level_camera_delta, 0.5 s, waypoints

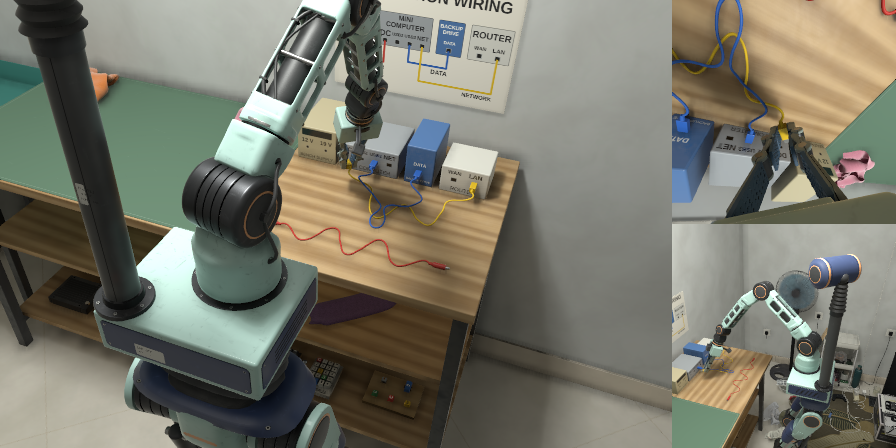R 51 828 1295, -9 91 41, -96 2 -26, 14. Base. Camera 917, 1 62 78, 100 -2 0

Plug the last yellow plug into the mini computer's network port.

R566512498501559500486 B500500500
